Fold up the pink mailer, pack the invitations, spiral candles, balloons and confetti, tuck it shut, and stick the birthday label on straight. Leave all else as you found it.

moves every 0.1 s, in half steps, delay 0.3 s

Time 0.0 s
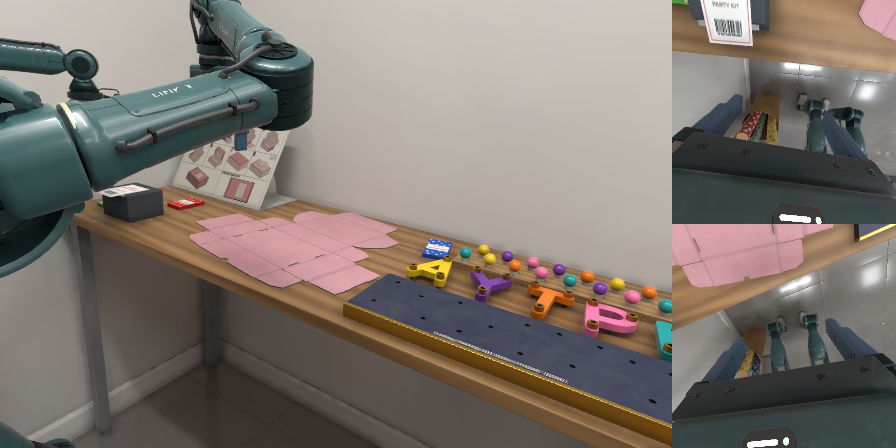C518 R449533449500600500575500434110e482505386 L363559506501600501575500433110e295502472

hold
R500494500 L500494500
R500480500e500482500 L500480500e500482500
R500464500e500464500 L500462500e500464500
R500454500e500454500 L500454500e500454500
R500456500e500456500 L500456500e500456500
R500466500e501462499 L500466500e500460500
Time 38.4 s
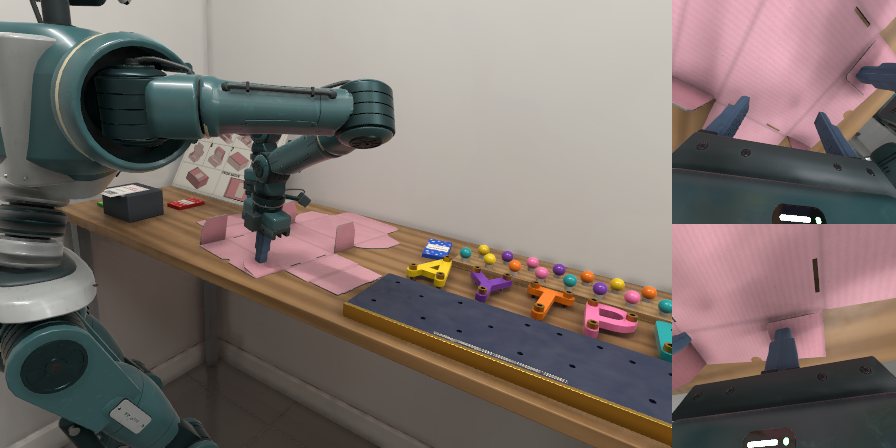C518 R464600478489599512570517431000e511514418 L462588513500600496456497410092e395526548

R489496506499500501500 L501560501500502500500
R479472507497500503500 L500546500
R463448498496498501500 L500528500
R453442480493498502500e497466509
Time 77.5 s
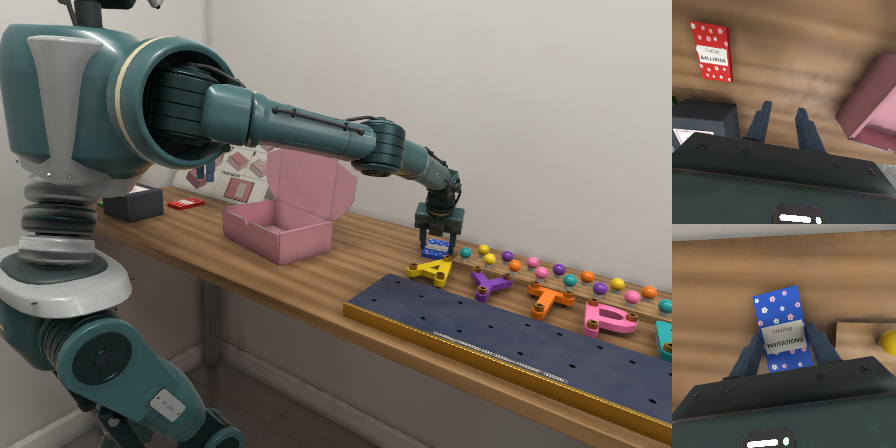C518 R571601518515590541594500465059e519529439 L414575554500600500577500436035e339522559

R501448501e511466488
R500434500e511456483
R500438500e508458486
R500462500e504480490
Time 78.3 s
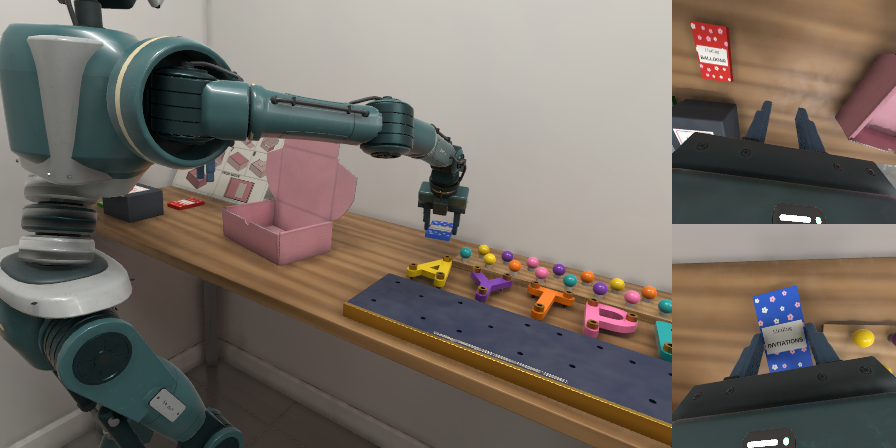C518 R571588518516590541594500465058e521520435 L414575554500600500577500436035e339522559

hold
R499500499
R497498497
hold
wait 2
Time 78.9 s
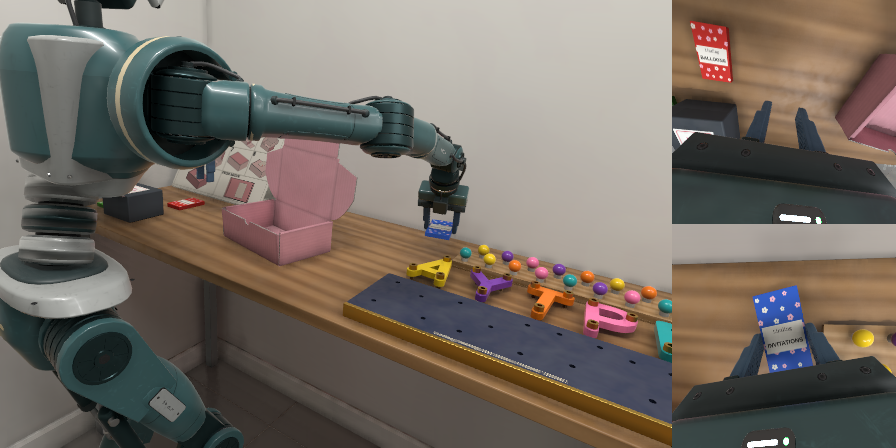C518 R571588518515590541594500465058e522520435 L414575554499600500577500436035e339522559

R494466494497502503500
R484436485494506503500
R457440458490512507500
R427472429486518509500e514450419
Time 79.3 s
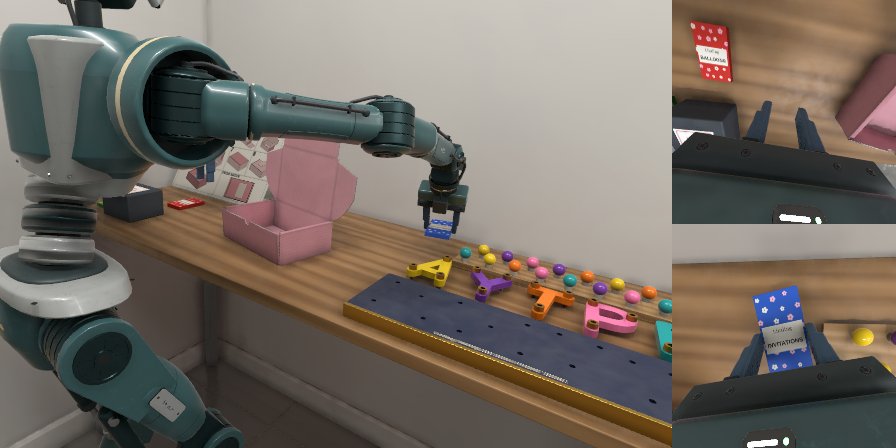C518 R571587518516590541594500465058e522520435 L414575554499600500577500436035e339522559

R409492412483520512500e510454415
R402498408483520514500e504468418
R401502407483520514500e500478425
R402502405482520513500
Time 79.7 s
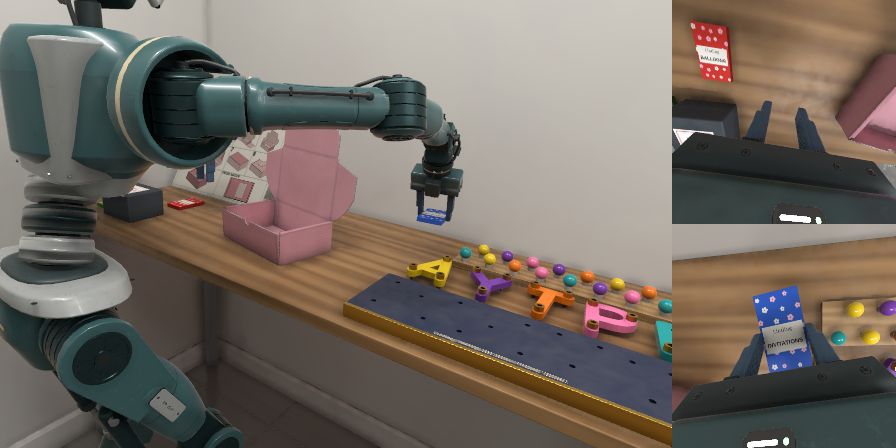C518 R563577509515593534590501457058e524510424 L414575554500600500577500436035e339522559

R399502406482520513500
R399502406482522513500
R401502407482522513500e489500439
R400500414482520513500e489502448
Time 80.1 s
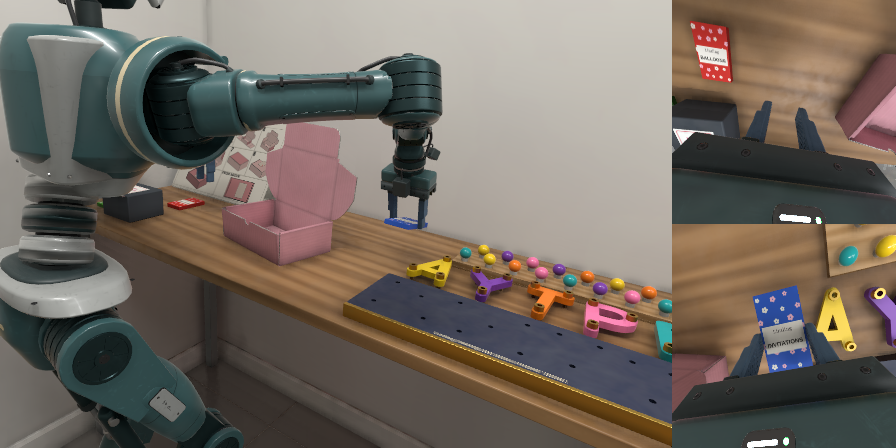C518 R542577490511597520583502444058e525505407 L414575554500600500577500436035e339522559

R393500455485518513500e497494494
R391502506486516512500
R396502553490510507500
R401500582
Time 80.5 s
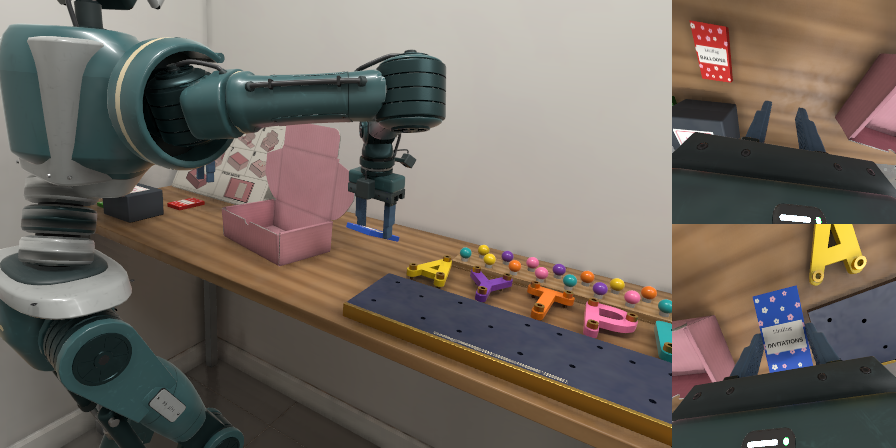C518 R522577470505600507573501432058e522505393 L414575554499600500577500436035e339522559

R405500592e497476633
R408500595
R410500596
R407500596
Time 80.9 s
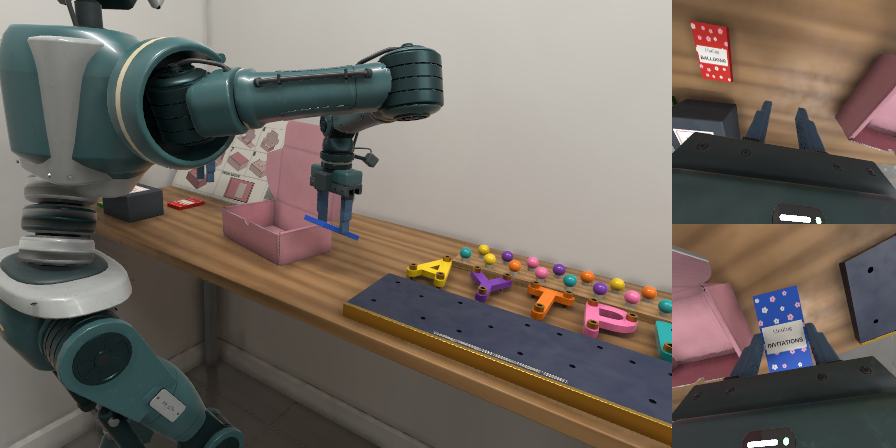C518 R500578478501600500568499427058e524502410 L414575554499600500577500436035e339522559

R408500595e455500621
R410502593e445500614
R422526581
R439552563503500500500
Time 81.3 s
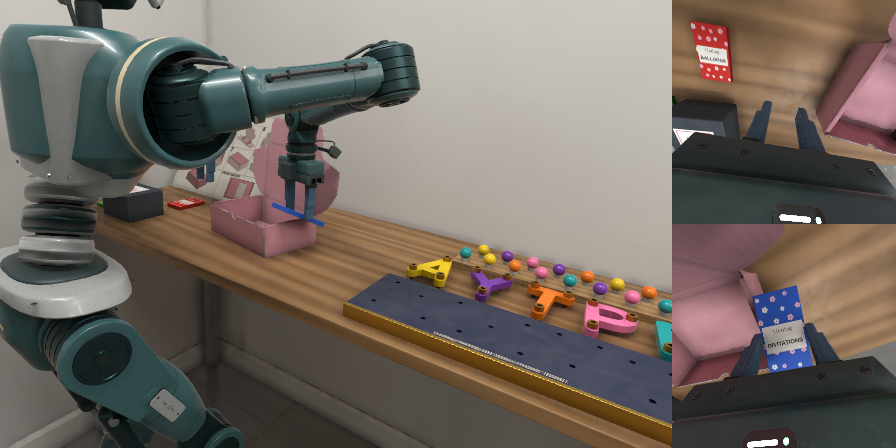C518 R481578497501600499568499426058e519500438 L414575554499600500577500436035e339522559

R471562539514500488500
R498558520526500473500
R511576505528500463500
R517594505523500459500e463524547
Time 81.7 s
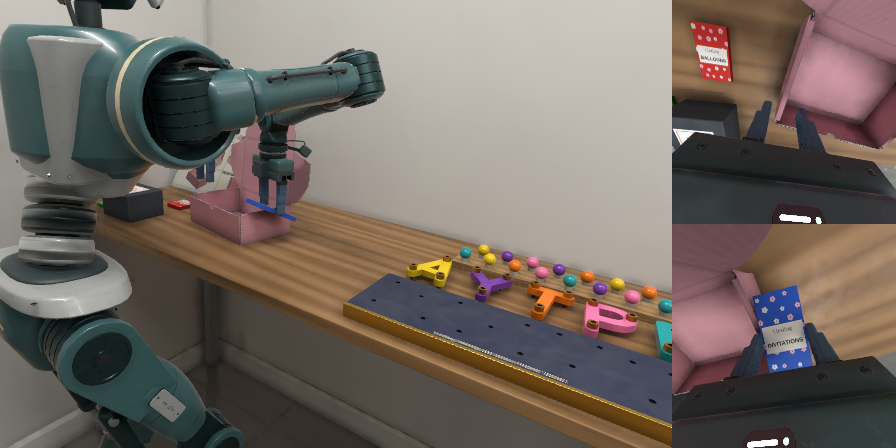C518 R464583514501600500568499426058e508503459 L414575554499600500577500436035e339522559

R503506508496500501500
R503506508500502500500
R502506507
hold
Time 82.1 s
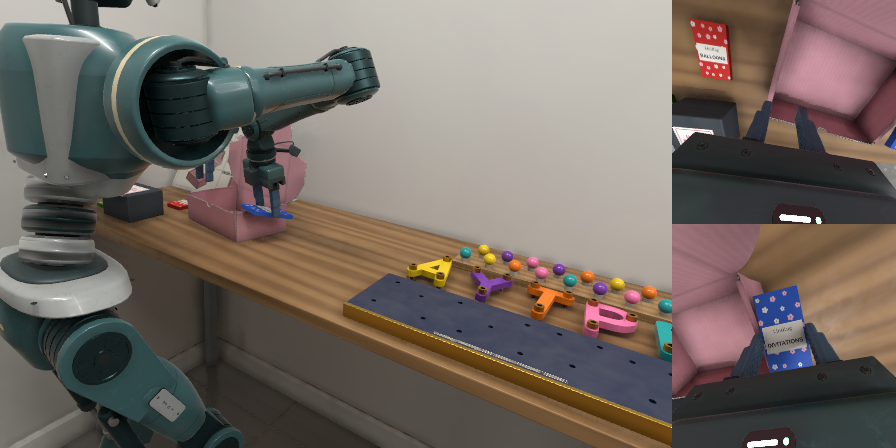C518 R463584517509598517568506427058e507501460 L414575554500600500577500436035e339522559

hold
R503504497
R504502496
R504500496
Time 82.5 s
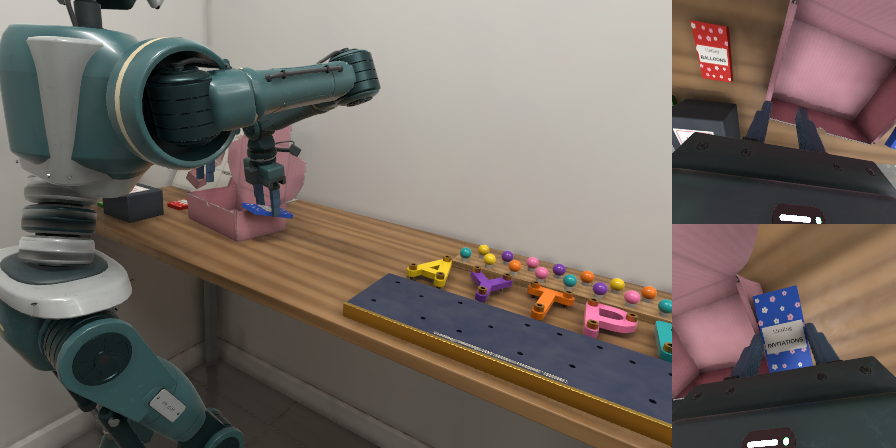C518 R462584518509598518567507426058e507502460 L414575554500600500577500436035e339522559

hold
R504490493501496496500 L503502511501502499504
R504472490506490491500 L508506530503504497500
R509460476510484487500 L512516545506506494500
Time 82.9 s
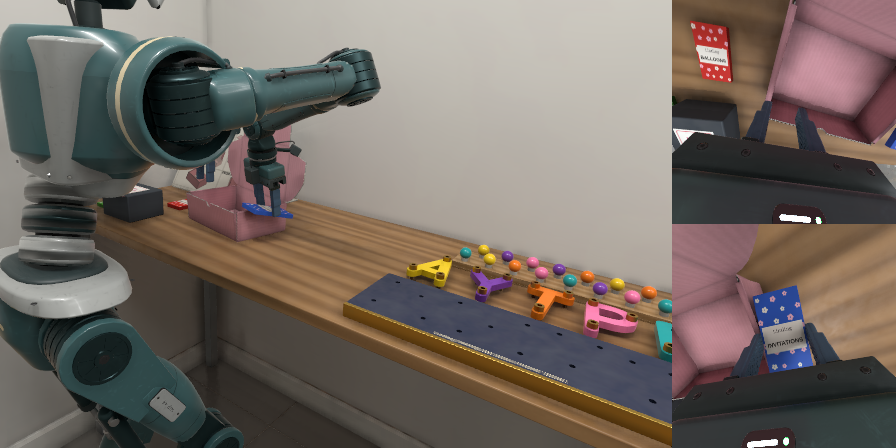C518 R463584518509598517567507426058e507501460 L414575554500600500577500436035e339522559

R519464454512480484500e519458457 L516530555508510491500
R532478439512476481500e527466446 L514548549510510493500
R536494432512476481500e530478440 L508564527507506496500
R534502436511478483500 L502566510
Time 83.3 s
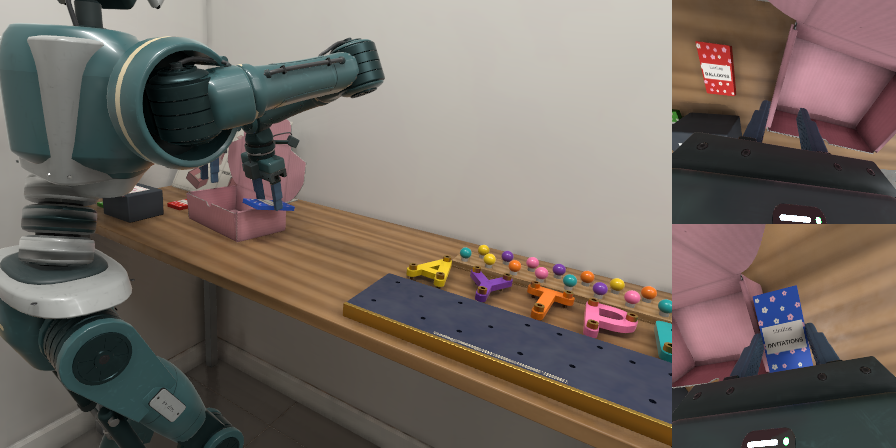C518 R464578514514596523574505433058e508497457 L416577561503600503575500434039e339522559

R525504449510484487500 L500554503501500499503
R515502470506490491500 L500534500501500499500
R507502487 L501516499501500499497
L500504500
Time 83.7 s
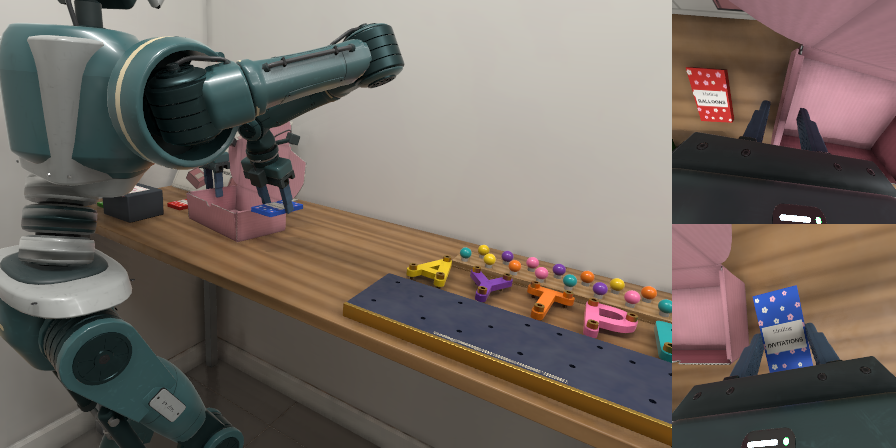C518 R471576501521591535584501446058e514492445 L417589567505600506572500431039e340527559

hold
L500500500500500500464
L500500500
hold
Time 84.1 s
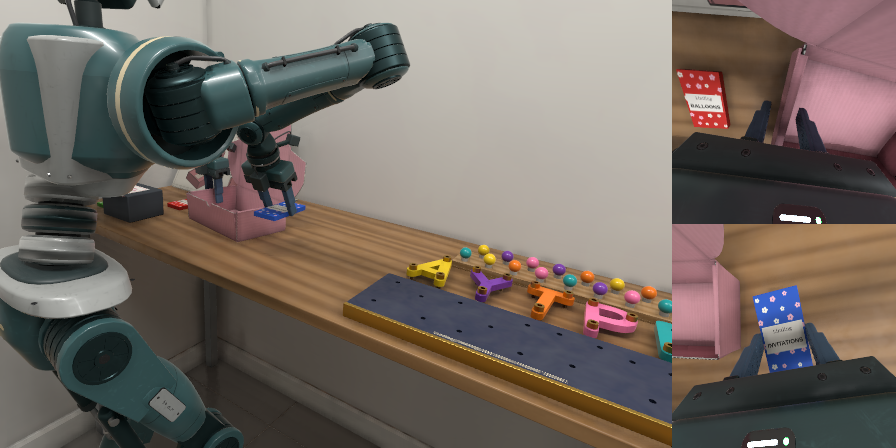C518 R473577498523590537586499449058e516493442 L417593567506600507572500431036e340528558

hold
hold
hold
L504500490
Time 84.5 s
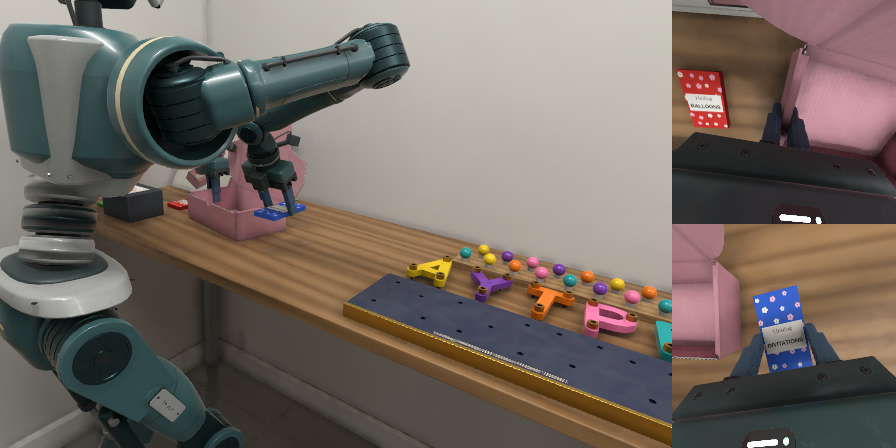C518 R473577498523590537586499448058e516493442 L417593567506600507572500431010e340528558

L512500473500496500500
L522500452500492500500
L529498436500490500500
L533498429500490500500e541506506
L534500427500488500500
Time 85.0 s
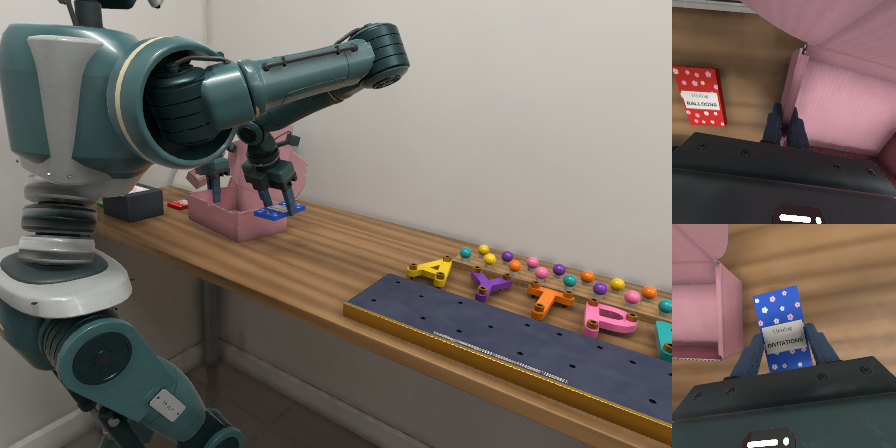C518 R473577498523590537586499448058e516493442 L418593564506600507573500432009e340529558

L533500426500488500500
L533500426500490500500
L533500426500490500500
L533500426500488500500
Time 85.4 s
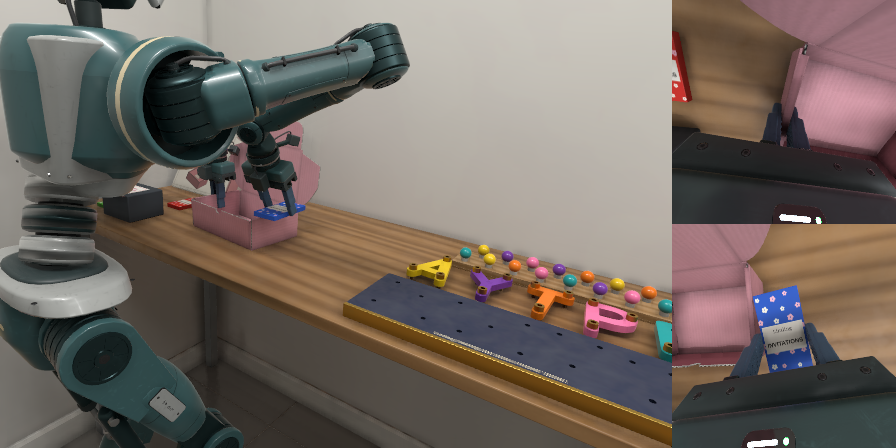C518 R473577498523590537586499448058e516493442 L425592550505600507578500438009e348531560

L530498434500490500500
L523498450500492500500
L514500469
L505500486
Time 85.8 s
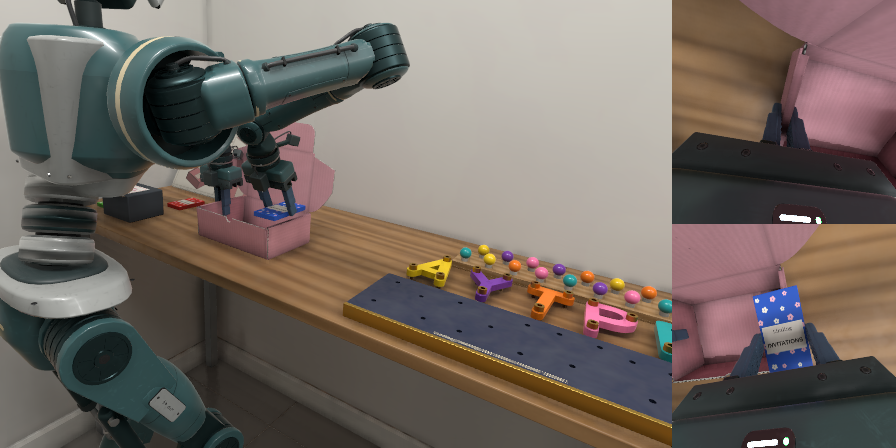C518 R473577498523590537586499448058e516493442 L432593534505600508583500445009e360535559

L501500496
hold
hold
hold
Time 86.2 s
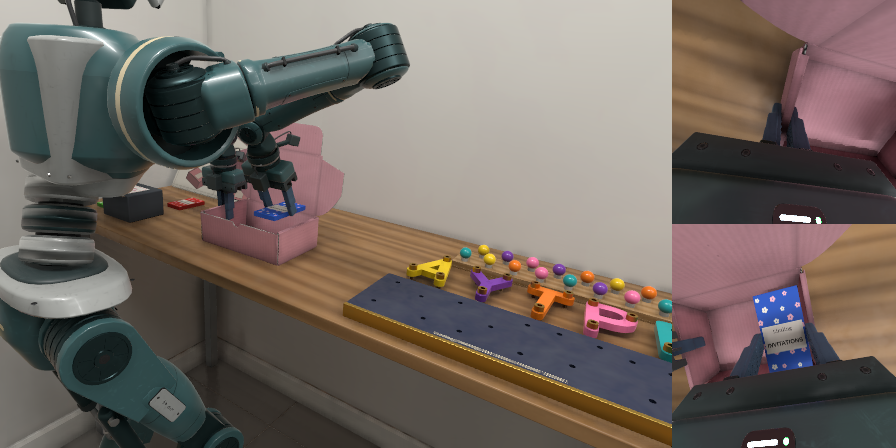C518 R473577498523590537586499448058e516493442 L435592527505600508585500448009e367537558

hold
R501500499
hold
R501500499
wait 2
L500500500500500500517
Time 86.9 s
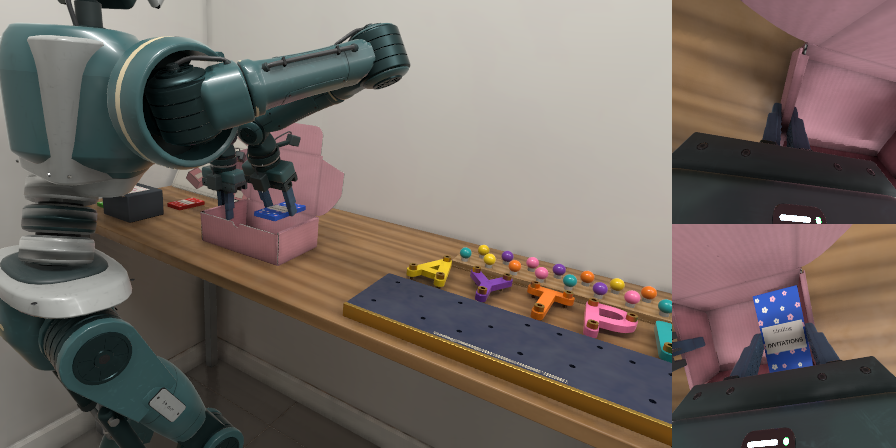C518 R473577498523590537586500448058e516493441 L435592527505600508585500448009e367537558

hold
hold
hold
L500494500500500500508e500490503
L500468500
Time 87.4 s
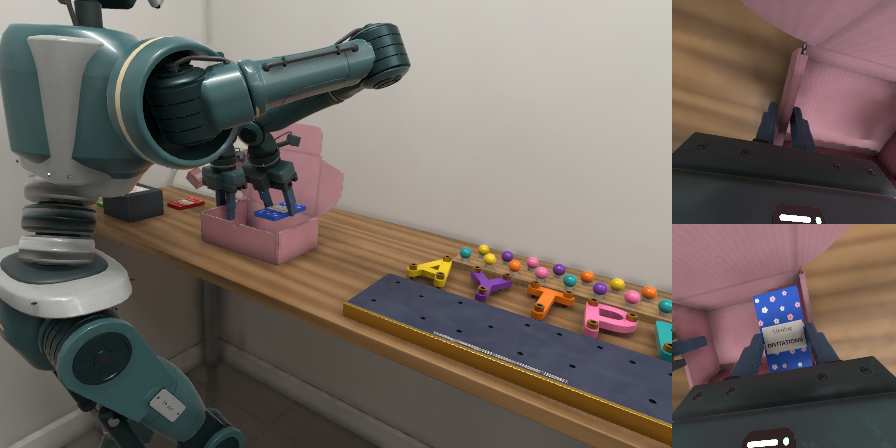C518 R473577498523590537586499448058e516493441 L435592527505600508585500448024e367537558

L497440503
L472424515499502501500
L441424529496506504500
L410444544494510503500
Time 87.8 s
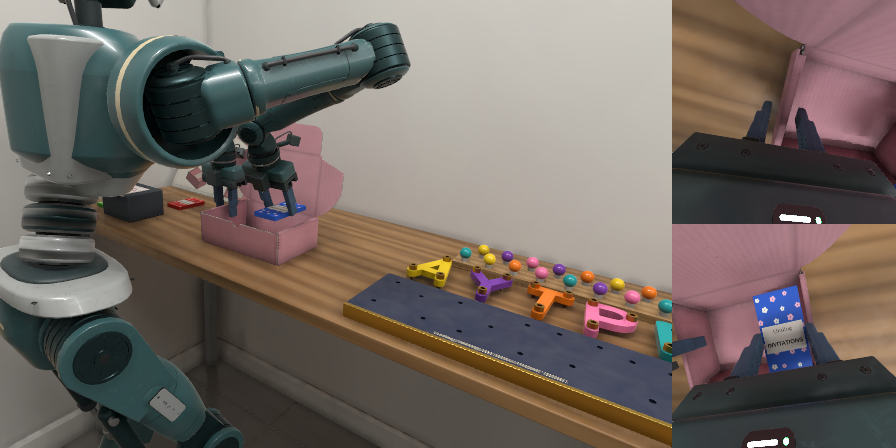C518 R473577498523590537586499448058e516493441 L435588527505600508585500448034e367535559

R496498501 L393468553493512504500
R478500517 L385480556494512506500
R458502535 L388482556494512506500
R439504549e457504579 L407486547494510506500
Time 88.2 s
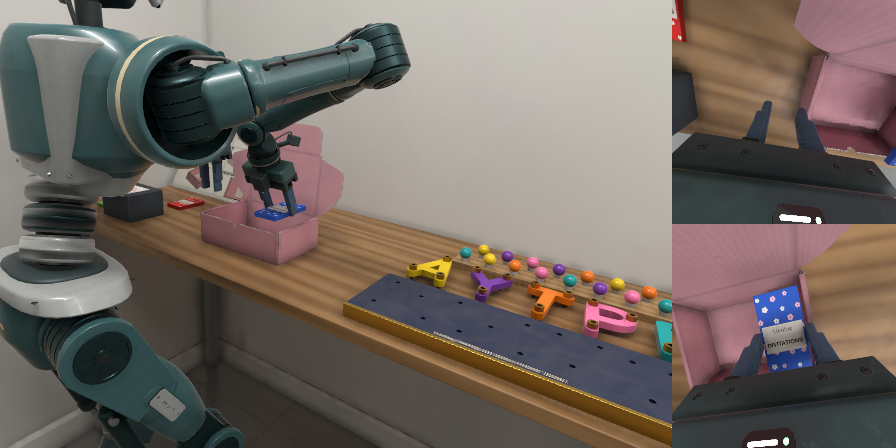C518 R473577498523590537586500449058e516493441 L421574534504600505583500444034e354527561

R432508553e445506586 L431492534496508504500
R437526551 L464496518
R450548543
R474570527
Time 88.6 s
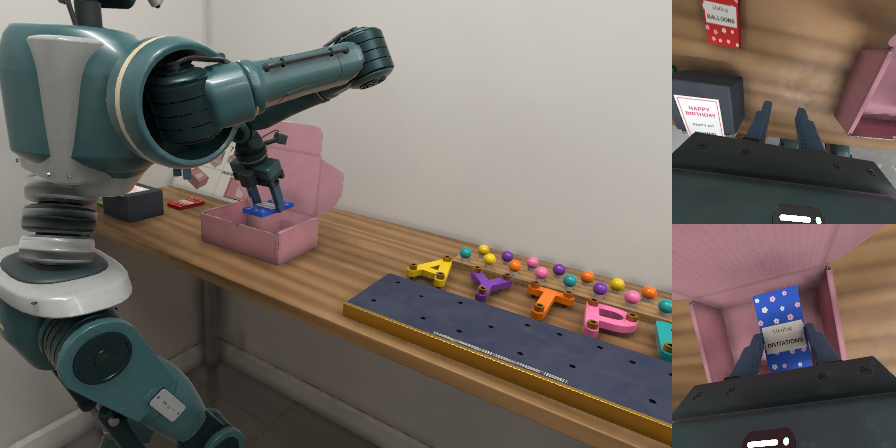C518 R463577506523590537586499448058e511493452 L400571544501600501578500437034e328522555

R493584513
R504576504e493550516
R504560501e496534510
R501538501
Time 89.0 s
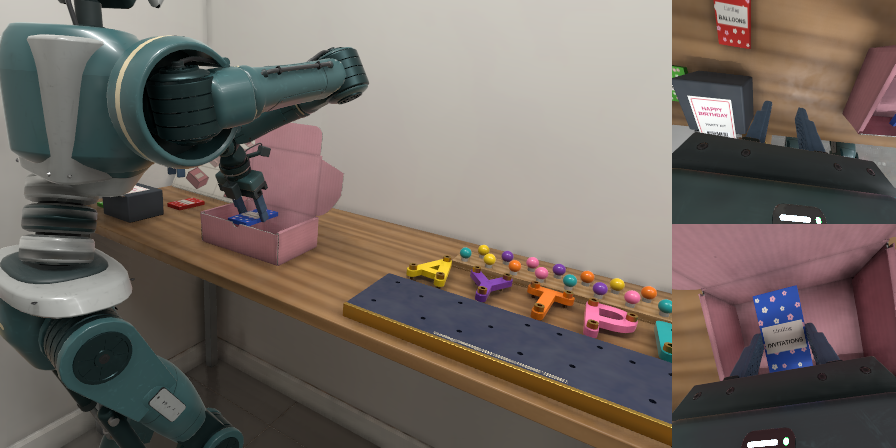C518 R455589513523590537586499448058e502501466 L397571545500600500577500436034e323521553

R500522500
R500510500
hold
hold
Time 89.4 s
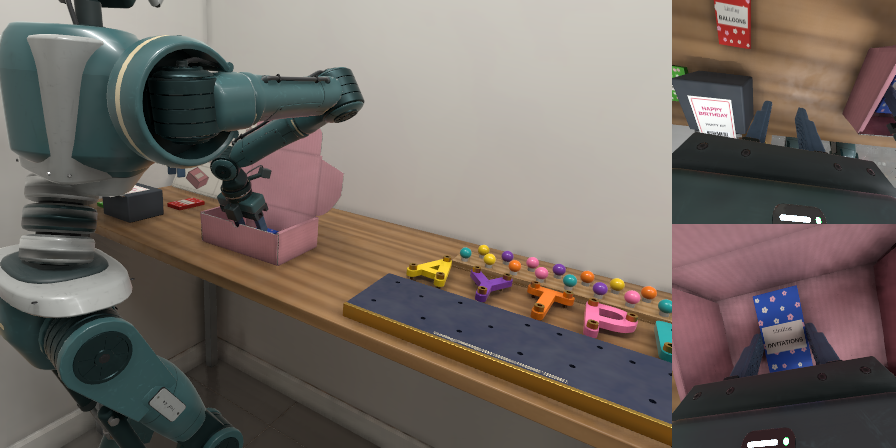C518 R455600514523590537586500448058e501510468 L397571545500600500577500437034e323521553

hold
R501500499500498500514
hold
hold
hold
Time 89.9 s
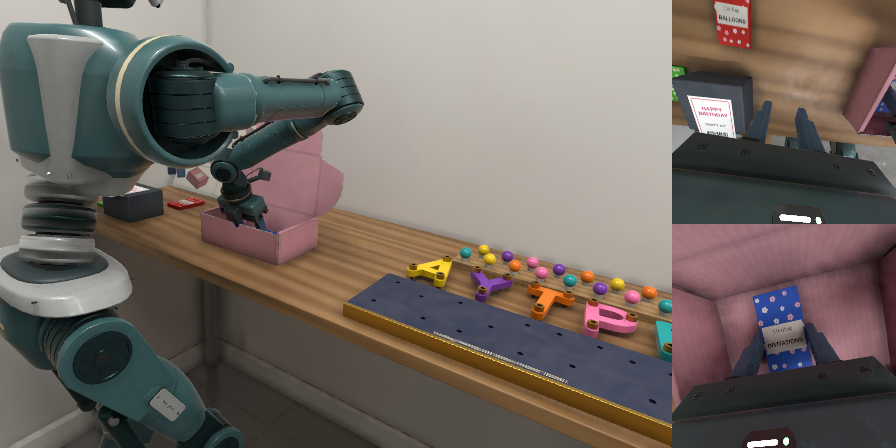C518 R455601514523590537586500449058e500511469 L397571545500600500577500437034e323521553

R500482500
R499452499
R499418496500502500500e507440484
R501392490499502501500e511420472
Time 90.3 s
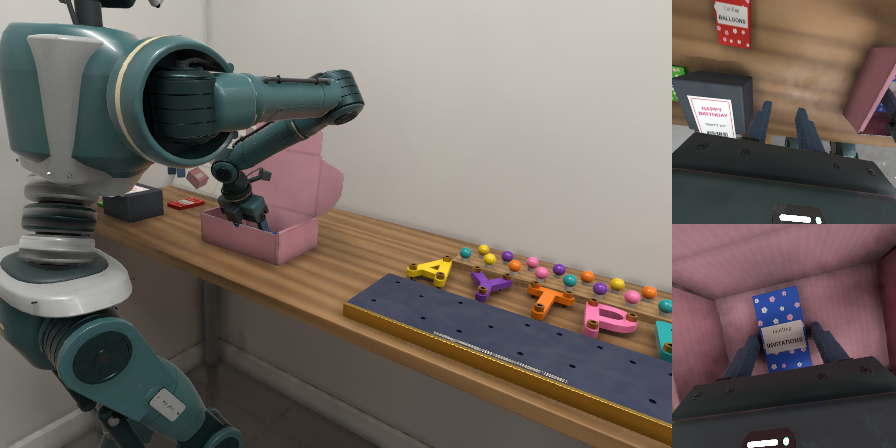C518 R455601514522590537586499449072e501511468 L397571545500600500577500437034e323521553

R525396474493502504500
R560426449487504507500
R589460431483506512460
R602482423483508512460e566486372
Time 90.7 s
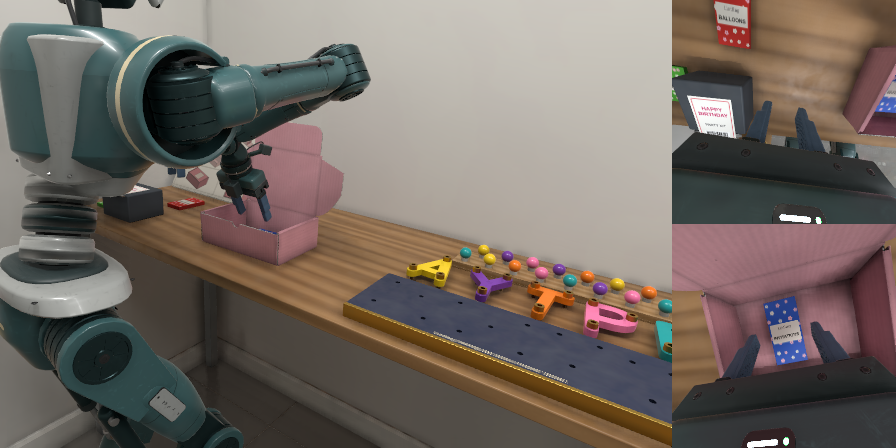C518 R456582512522590536586500449072e503500465 L397571545500600500577500437034e323521553

R605492420483508512461e554494366
R603494419480506512500
R605494420480506512500
R608494420482508510500 L500500500
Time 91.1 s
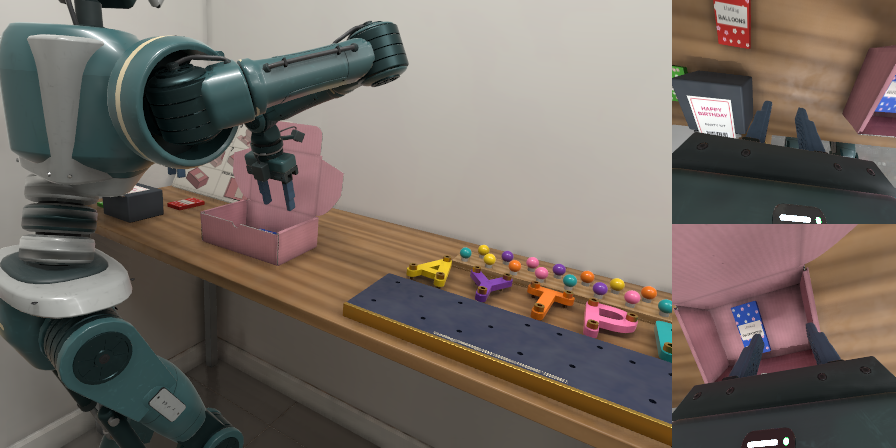C518 R474574498516595525583500445055e515492442 L397571545500600500577500437034e323521553

R609494425482508510500
R612492430482508510500
R616490434482508510500
R619488437485506510500
